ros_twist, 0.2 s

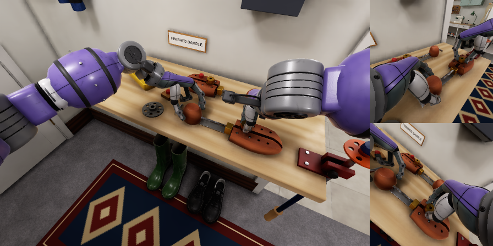R 502 -94 59, 1 2 -100, 99 -13 1, 17, tips 15 29 124, 24 61 125, 7 60 125, -10 43 55. L 547 60 36, -38 -43 -82, -75 67 0, 57, tips 15 -11 124, 24 -82 125, 6 -82 125, -10 -40 66. Base. Camera 178 14 405, 65 12 -75, 18 -98 0

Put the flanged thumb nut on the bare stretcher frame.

right_twist: {linear: {x: 0.000, y: -0.002, z: -0.001}, angular: {x: -0.02, y: -0.01, z: -1.89}}
right_gripper: {position: 0.002}
right_thumb: {thumb_x: 0.000, thumb_y: 0.000, thumb_z: 0.000}
right_index: {index_x: 0.000, index_y: 0.000, index_z: 0.000}
right_middle: {middle_x: 0.000, middle_y: 0.000, middle_z: 0.000}
right_ring: {ring_x: 0.000, ring_y: 0.000, ring_z: 0.000}
left_twist: {linear: {x: -0.001, y: 0.001, z: -0.014}, angular: {x: 0.00, y: 0.00, z: 0.00}}
left_gripper: {position: 0.049}
left_thumb: {thumb_x: 0.000, thumb_y: -0.007, thumb_z: 0.000}
left_index: {index_x: 0.000, index_y: 0.015, index_z: 0.000}
left_middle: {middle_x: 0.000, middle_y: 0.015, middle_z: 0.000}
left_ring: {ring_x: 0.000, ring_y: 0.000, ring_z: 0.000}
cmd_vel: {linear: {x: 0.000, y: 0.000}, angular: {z: 0.00}}
